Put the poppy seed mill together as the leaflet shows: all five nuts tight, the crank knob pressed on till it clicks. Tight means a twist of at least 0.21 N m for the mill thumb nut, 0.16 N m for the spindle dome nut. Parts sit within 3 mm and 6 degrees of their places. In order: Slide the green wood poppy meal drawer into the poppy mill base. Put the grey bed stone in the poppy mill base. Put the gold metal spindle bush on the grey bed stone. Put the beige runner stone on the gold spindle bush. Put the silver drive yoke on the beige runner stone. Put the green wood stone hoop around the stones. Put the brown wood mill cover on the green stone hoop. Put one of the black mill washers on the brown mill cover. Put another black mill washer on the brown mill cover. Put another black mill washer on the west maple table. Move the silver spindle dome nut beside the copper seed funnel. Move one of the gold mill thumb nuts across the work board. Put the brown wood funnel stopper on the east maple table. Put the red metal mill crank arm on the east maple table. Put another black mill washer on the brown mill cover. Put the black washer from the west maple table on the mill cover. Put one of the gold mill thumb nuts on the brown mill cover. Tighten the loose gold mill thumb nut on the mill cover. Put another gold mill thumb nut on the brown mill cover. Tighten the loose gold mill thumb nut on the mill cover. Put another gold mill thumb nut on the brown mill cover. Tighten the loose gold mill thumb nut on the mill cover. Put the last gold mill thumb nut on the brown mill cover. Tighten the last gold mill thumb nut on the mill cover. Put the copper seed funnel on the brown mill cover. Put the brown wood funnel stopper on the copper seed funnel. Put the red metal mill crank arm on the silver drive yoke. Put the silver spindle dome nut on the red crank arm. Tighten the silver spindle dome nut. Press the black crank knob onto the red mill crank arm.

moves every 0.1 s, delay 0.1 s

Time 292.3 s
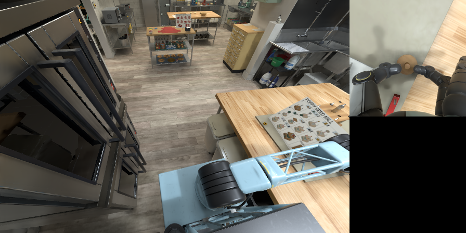C550 R787714310520598506547496412027t500474658i530625657m500524660r470624656e664610294

hold
R499503499
hold
Rt500499502
Rt500501501m500499500
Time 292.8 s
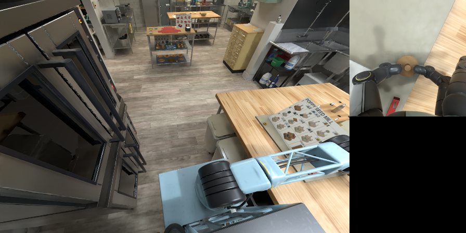C550 R787716310520598506547496412026t500474657i530625657m500524660r470624656e664611294

Rt500504501m500496500
hold
Rm500496500
Rt500503501m500496500
Rm500496500
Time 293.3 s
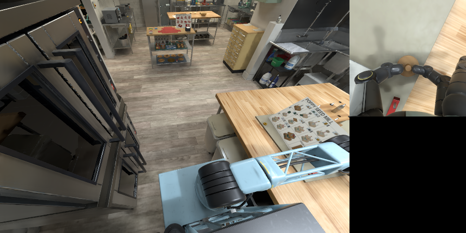C550 R787716310520598506547496412018t500478657i530625657m500519660r470624656e664611294

Rt500502501m500496500
Rt500503501m500501500
Rt500503501
Rt500503501
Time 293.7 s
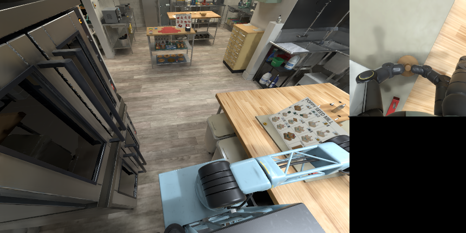C550 R787716310520598506547496412014t500482657i530625657m500518660r470624656e664611294

Rt500503501
Rt500499500m500498499
Rt500499499i500498502m500495498r500499502
Rt500501499i500493506m500492497r500495504
Ri500491508m500494498r500493506
Ri500491507r500490508
